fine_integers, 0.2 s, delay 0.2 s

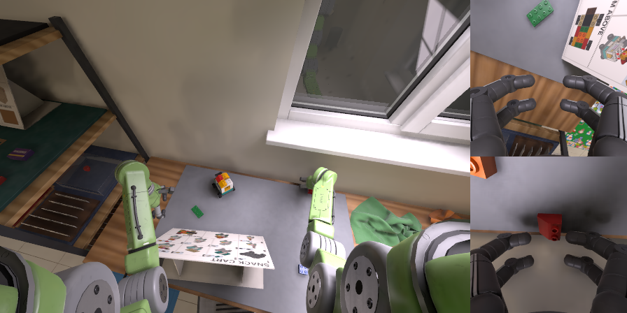R 544 -439 37, 36 -23 -90, 31 94 -12, 42, tips 18 -29 131, 18 29 130, -18 29 131, -18 -29 131. L 406 286 180, 0 0 -100, -100 -9 0, 34, tips 19 25 130, 18 -25 131, -18 -25 130, -18 24 130. Base. Camera 107 -4 879, 61 -3 -79, -5 -100 0
54410,-43872,3743,3911,27022,-2588,4227,1812,-2906,13088,1842,2922,13038,-1842,2897,13066,-1842,-2901,13072,40633,28644,18043,-23141,21211,11,3425,1885,2499,13020,1842,-2526,13059,-1842,-2485,13018,-1842,2420,13006,0,0,0

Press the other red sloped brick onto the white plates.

54408,-43911,2306,3911,27020,-2582,4206,1813,-2900,13088,1842,2990,13058,-1842,2824,13065,-1842,-2907,13064,40646,28616,18043,-23148,21217,4,3423,1887,2541,13070,1842,-2580,13031,-1842,-2455,13021,-1842,2404,13010,-3,-5,-1
